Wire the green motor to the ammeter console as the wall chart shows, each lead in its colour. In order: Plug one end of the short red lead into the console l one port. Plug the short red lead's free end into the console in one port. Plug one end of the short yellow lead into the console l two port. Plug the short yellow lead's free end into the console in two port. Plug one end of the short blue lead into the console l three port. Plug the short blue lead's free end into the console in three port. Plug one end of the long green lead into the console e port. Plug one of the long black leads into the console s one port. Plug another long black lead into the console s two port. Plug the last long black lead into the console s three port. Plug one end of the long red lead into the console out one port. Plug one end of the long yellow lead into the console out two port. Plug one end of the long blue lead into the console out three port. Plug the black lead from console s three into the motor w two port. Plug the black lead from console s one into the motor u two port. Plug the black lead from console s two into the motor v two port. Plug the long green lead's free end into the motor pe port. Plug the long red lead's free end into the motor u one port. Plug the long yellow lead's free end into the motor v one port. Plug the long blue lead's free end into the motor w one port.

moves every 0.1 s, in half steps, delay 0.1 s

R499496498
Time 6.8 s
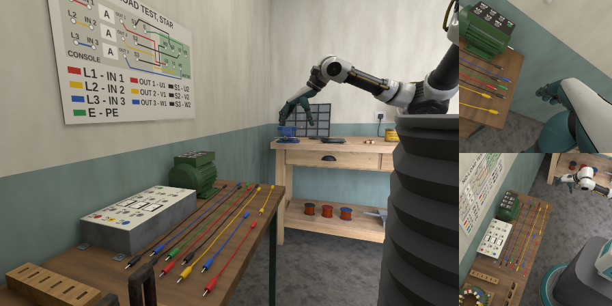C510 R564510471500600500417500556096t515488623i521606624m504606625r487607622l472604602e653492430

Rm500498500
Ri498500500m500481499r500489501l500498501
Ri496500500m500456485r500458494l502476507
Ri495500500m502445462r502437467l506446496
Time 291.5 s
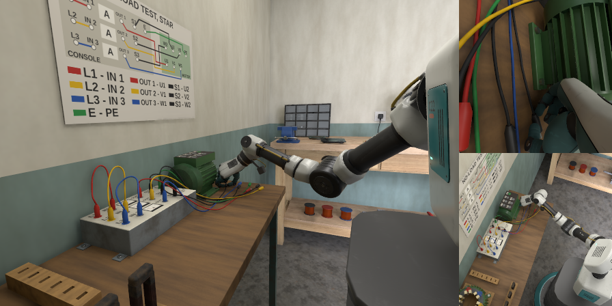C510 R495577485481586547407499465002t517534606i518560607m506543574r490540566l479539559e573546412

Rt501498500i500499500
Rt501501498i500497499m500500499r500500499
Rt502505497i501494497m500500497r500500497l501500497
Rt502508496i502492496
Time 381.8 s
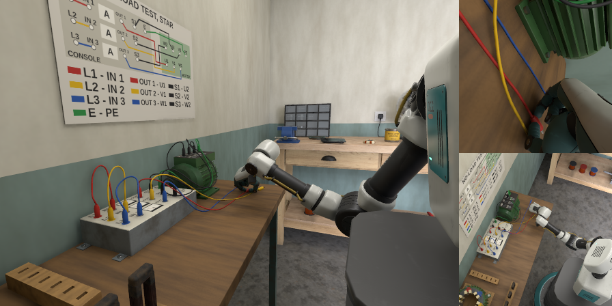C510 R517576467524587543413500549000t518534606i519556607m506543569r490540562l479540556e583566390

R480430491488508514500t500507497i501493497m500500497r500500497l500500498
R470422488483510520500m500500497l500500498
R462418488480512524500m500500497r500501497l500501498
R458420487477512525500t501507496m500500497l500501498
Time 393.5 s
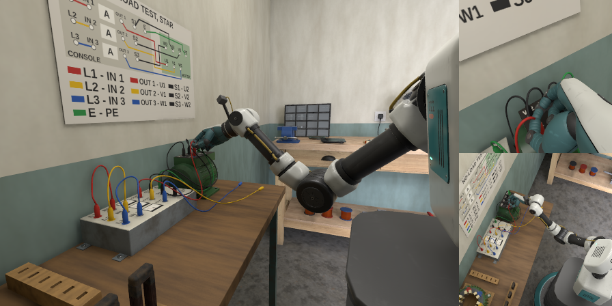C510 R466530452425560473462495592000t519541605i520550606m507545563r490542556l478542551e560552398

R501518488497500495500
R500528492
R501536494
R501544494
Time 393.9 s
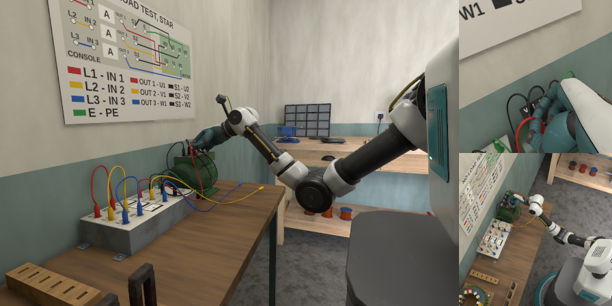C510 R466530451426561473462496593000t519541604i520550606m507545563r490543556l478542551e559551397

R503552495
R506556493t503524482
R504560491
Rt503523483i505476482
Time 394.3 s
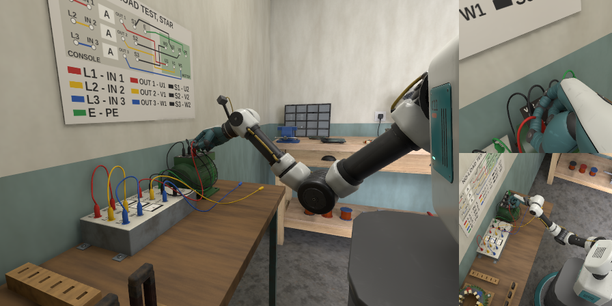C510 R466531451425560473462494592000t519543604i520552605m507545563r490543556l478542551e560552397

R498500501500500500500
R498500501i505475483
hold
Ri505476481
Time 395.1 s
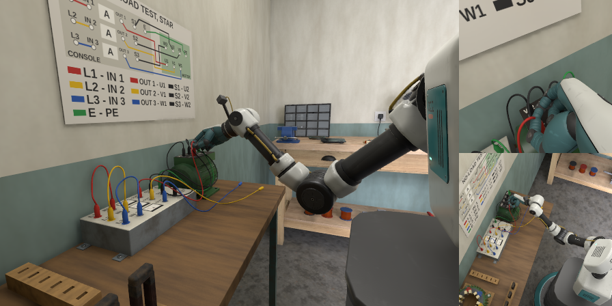C510 R466530451426561474462494592000t519543605i520551606m507545563r490543556l478542551e559552397

R500502494501500469500
R501504494501500471500
R501512494500500482500
R504522493
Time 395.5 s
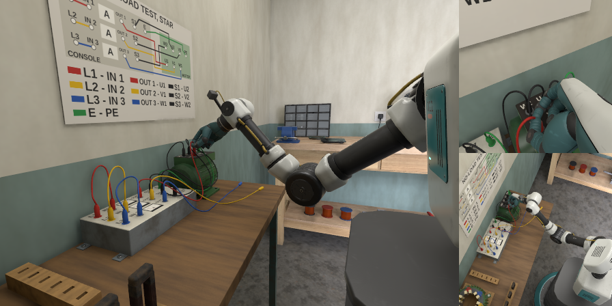C510 R467530451438574474462500592000t519543605i520551606m507545563r490543556l478542551e552547397

R504530493501500496500
R503536495
R501542494t503523482
R503548497i505476481
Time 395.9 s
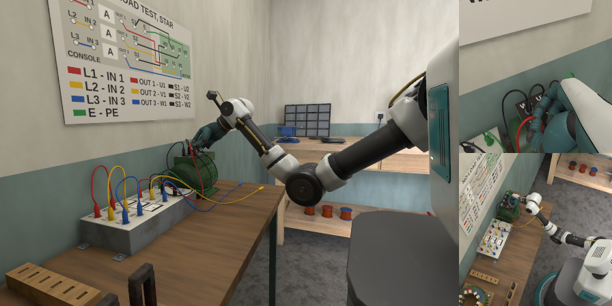C510 R467531451438574476462498592000t519543604i520551605m507545563r490543556l478542551e552547396

R503550495
R505552495i505476482
hold
hold
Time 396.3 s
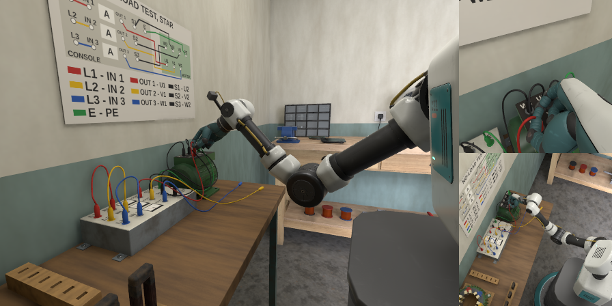C510 R467531451437574476461497592000t519543604i520552605m507545563r490543556l478542551e552547396

hold
R503550497
R502548499
R502552500
R502554500
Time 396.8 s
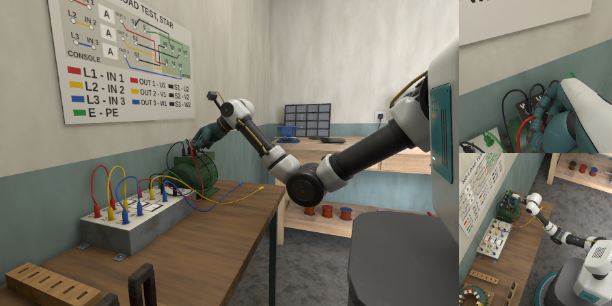C510 R467531451437574476461497592000t519543604i520551605m507545563r490543556l478542551e552547396

R504550499
R507550498
hold
R507550498
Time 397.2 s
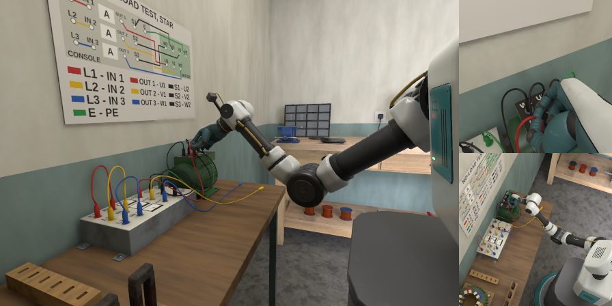C510 R466532451437574476461497592000t519543604i520552605m507545563r490543556l478542551e552547396

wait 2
R505542497t502520486i504478485m500500501l500500501
R505532497t501508494i502490494m500499505r500499502
R507518498t499494501i499506501m499501507r500498505l501498505
R511506499t499488504i498512503m499499509r500498509l501497507
R522500501t499486505i498514504m500499507l501498506
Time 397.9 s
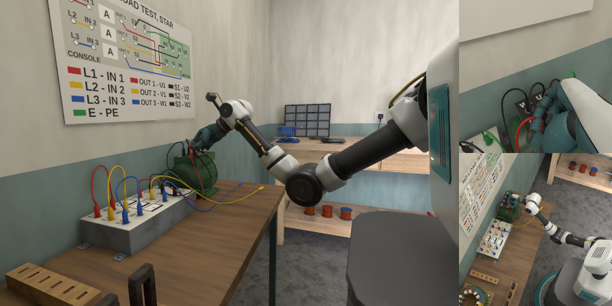C510 R466532451439575475461498592000t519542603i520552604m507544567r490541558l478541552e552547396

R531494508t499489503i497514505m500499504l500499504
R538490514501502496500t499497500i497511503r500500502
R536482513503498497500t500501499i499504501
R537486509509494490500i500497500
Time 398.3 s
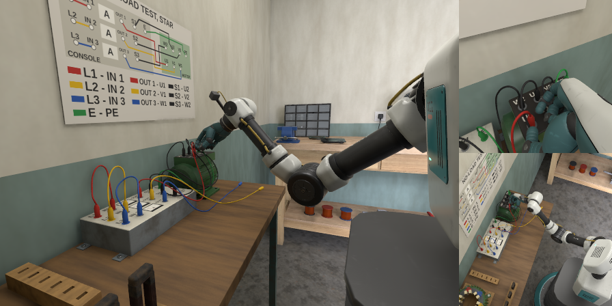C510 R471531453440576475462500592012t517528607i517567608m506543574r490540565l478539559e554547399

R541502508515490483500i501495499
R547518510520486478500t500501500
R552530513523486475500
R554534513523486475500
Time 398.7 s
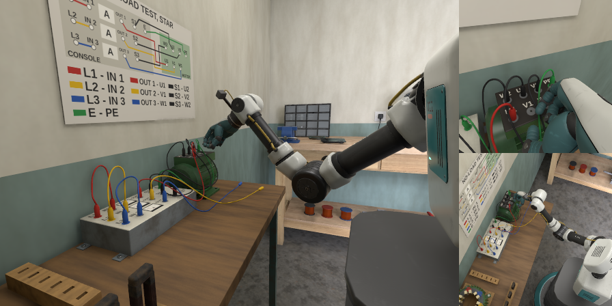C510 R480532456450584479456496589008t518530607i518564608m506543574r490540566l478539559e559547402

R552534513523484475500
R553536511521484472500
R553534511523484473500
R552534513523484473500
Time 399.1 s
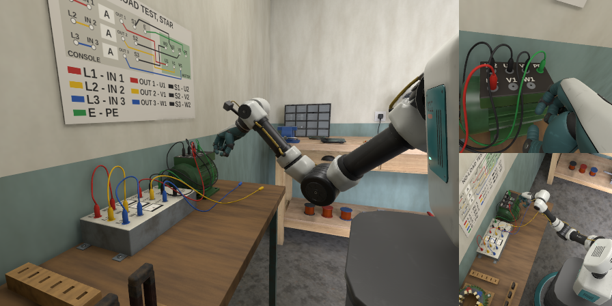C510 R493541459470595490444491582008t518531607i518563608m506543574r490540566l478539559e567551404

R554534513523484473500
R552534513523486473500
R552534513523486473500
R553534511523484473500
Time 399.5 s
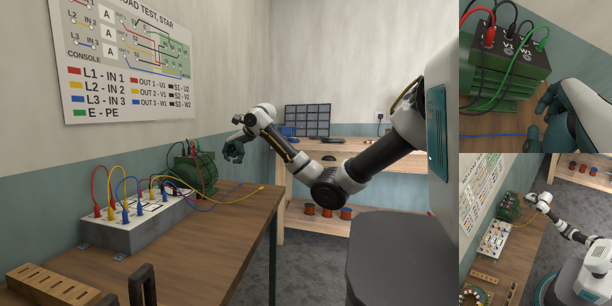C510 R503548463487599502434490575008t518531607i518563608m506543574r490540566l478539559e573553405

R553534511523484473500
R552534513523484475500
R552534513523484475500
R552534513523486473500
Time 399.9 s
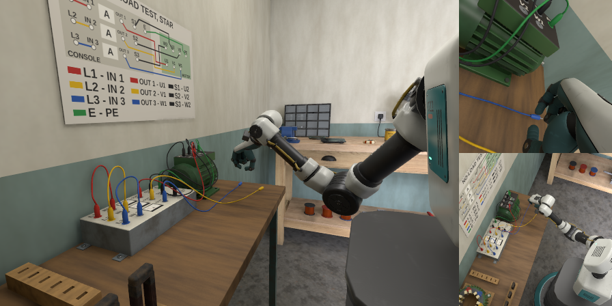C510 R514555466505598518425492565008t518531607i518563608m506543574r490540566l478539559e582557404

R551534511523486473500
R549532510523486475500
R547530510520486478500
R537522507515490483500
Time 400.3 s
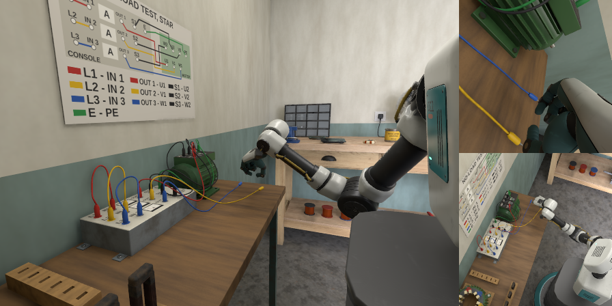C510 R527563470521591537417497555008t517531607i518563608m506543574r490540566l478539559e594561402

R524514504509494488500
R510504500506496493500
hold
hold
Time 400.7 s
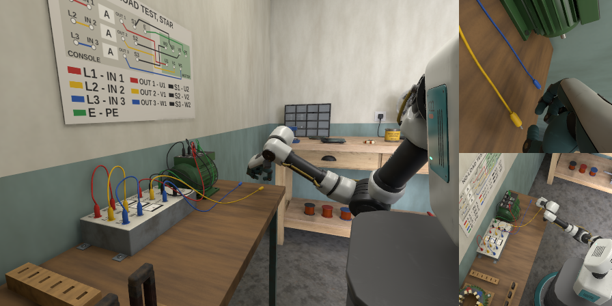C510 R531566472526586543414500551008t518531607i518563608m506543574r490540566l478539559e597561401

hold
R500508500
R498520500
R498534501
R498538501
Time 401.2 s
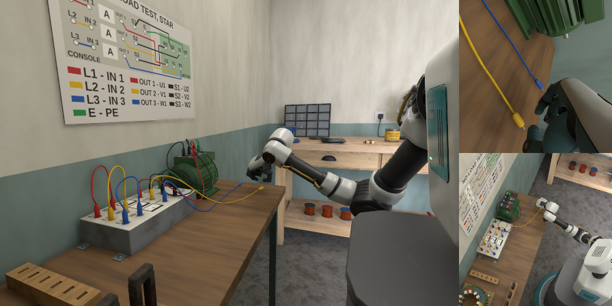C510 R531568472526586543414500551008t518531607i518563608m506543574r490540566l478539559e598562400

R498536500500500502500
R499528498
R500520498
R500512498t500503500i500495500
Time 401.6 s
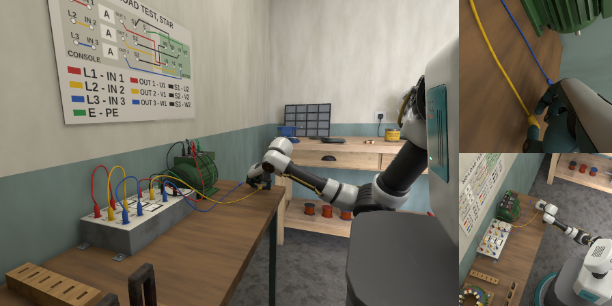C510 R530576472525587543414500551008t518531607i518563608m506543574r490540566l478539559e598564398

R500508498
hold
Rt501503500i501495500
hold
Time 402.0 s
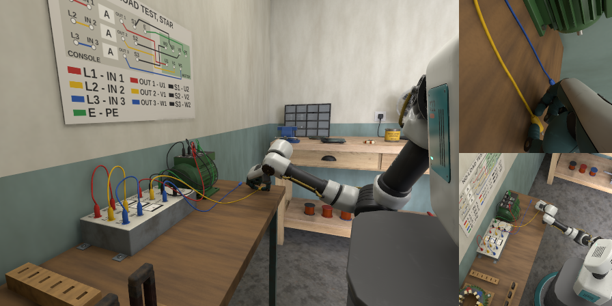C510 R530577473525587544414499551004t517533606i518560607m506543574r490540566l478539559e598564397

hold
Rt501499500i500499500
Rt501503498i500496498m500500498r500500498l501501499
R503504497t501508496i501492496m500500497r500500497l501501497
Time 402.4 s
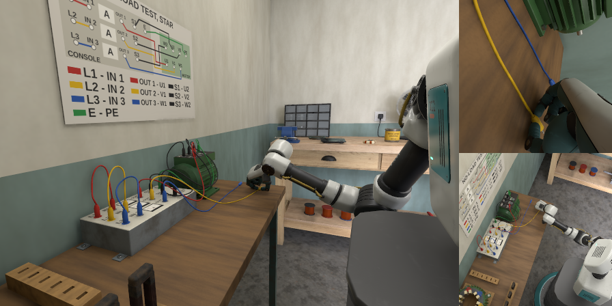C510 R530577473525587543414499551001t517534606i519558607m506543574r490540566l478539559e598564397

R503498497500500498500t502513493i502488494m500500497
R501484496500500500500m500500497r500500497l501500497
R499466496498500501500t503514493i503486494m500500497r500500497
R489442495494504507500t502513493i502488494m500500497l500500498
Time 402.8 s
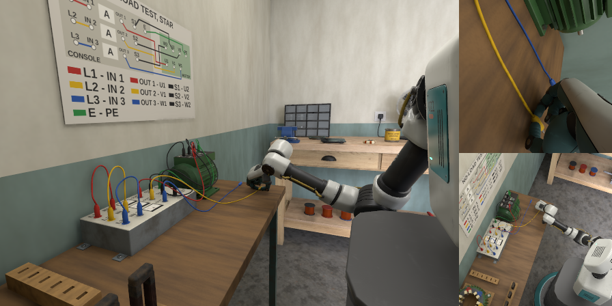C510 R530576472525587543414499551000t517535606i519557607m506543570r490540562l479540556e598563398

R475428494488508514500t501508496i501492497m500500497r500500497l500500498
R461422492483510520500t501507496i501494497m500500497l500500498
R455418491480512524500m500500497r500501497l500501498
R451420490477512525500m500500497l500501498
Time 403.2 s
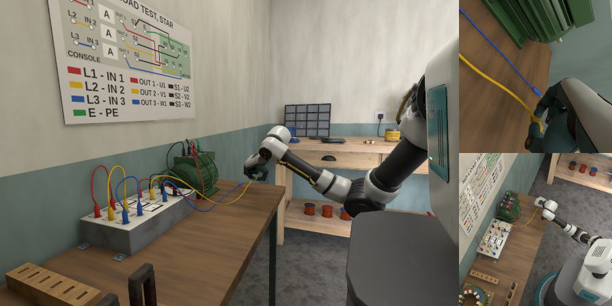C510 R525565472519592535416496555000t517535606i518557608m506543567r490540559l479540554e593560402

R449424489477514527500m500501498r500501498
R449428489477514527500
R451432490477514527500m500501499r500501499l500501499
R451438490476514529500
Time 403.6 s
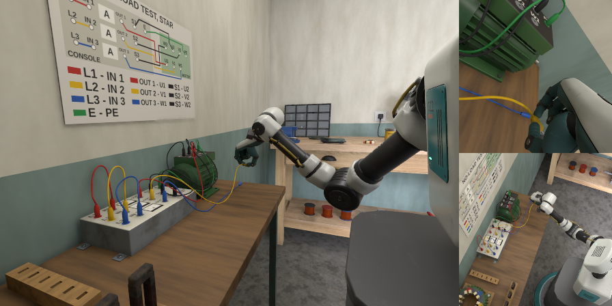C510 R513548469502599517424490564001t517535606i519557608m506544564r490541557l478541552e579552409

R449444489476514529500
R449448489477512527500r500501499
R449452489477512527500
R451458488477514527500
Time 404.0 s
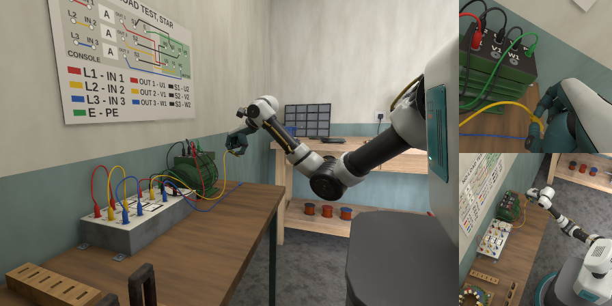C510 R503539467485599502432488572001t517535606i519557608m506545563r490542556l478542551e572547410

R451462488477514527500
R449466489479514528500
R449472489477514527500
R449478489477514527500
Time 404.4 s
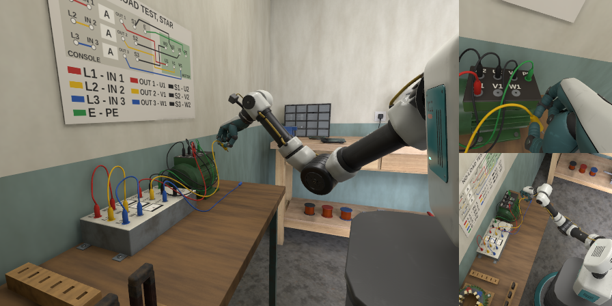C510 R492531465466593489442489580001t517535606i519557608m506545563r490542556l478542551e566544411

R450482487477514527500
R450486487476514529500
R451490490477514527500
R451496490479512528500
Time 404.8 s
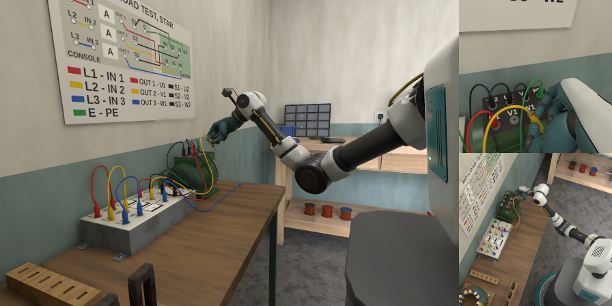C510 R481528463447582478452493587001t517535606i519557608m506545563r490542556l478542551e562543409

R453500488479512526500
R460502488482512522500
R471502491488508516500
R485500494494504509500
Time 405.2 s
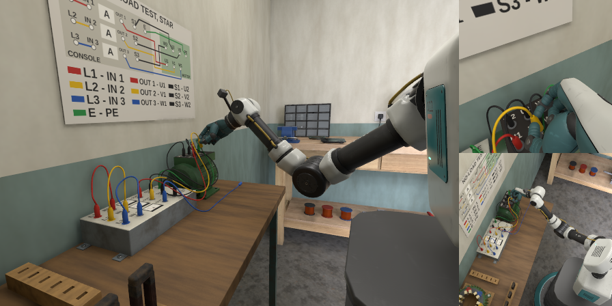C510 R470528461432567472461499592001t517535606i519557608m506545563r490542556l478542551e559544405

hold
hold
hold
R503500497501500502500
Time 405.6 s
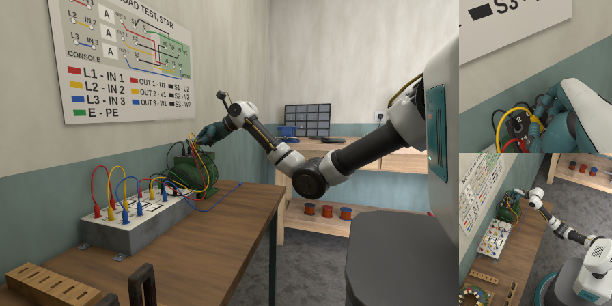C510 R468528461429564471462500593001t517535606i519557608m506545563r490542556l478542551e559545404

R505504495504500507500
R507508496506500510500
R509510496504500509500
R505508497
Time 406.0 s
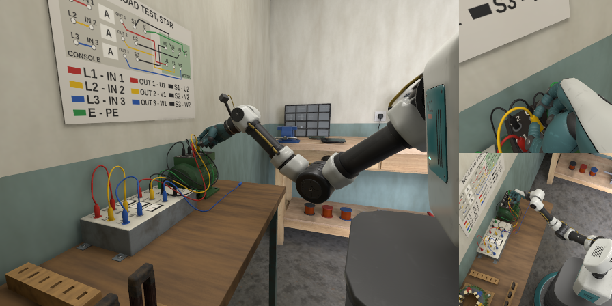C510 R469529460426561473462496593001t517535606i519557608m506545563r490542556l478542551e561547404

R499506498501500502500
R496504499
R496504499
R498504500
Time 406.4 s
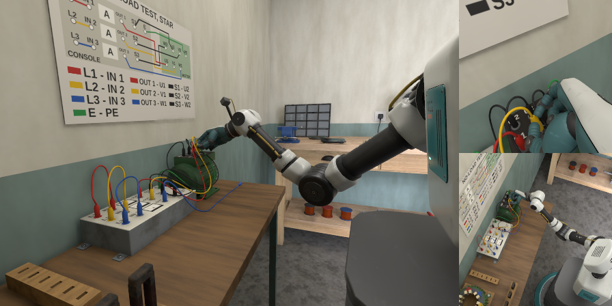C510 R469531461425560473462494592001t518535606i519557608m506545563r490542556l478542551e563549403

hold
R506502500
R512502501t500509496i501492496r500501500
R510504500t500511495i502490495
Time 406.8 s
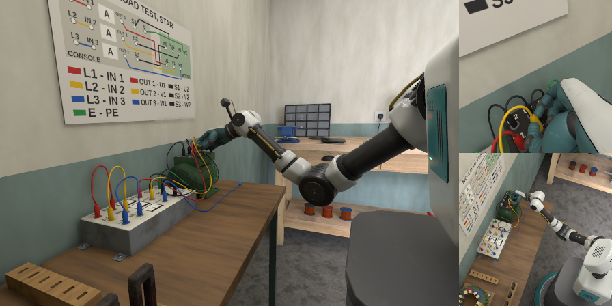C510 R469532461425560473462494592001t518535606i519557607m506545563r490542556l478542551e563549403

R506504500t500512494i502489494
Rt501514492i503488493
R501500496t501516491i503486492
Ri503486491
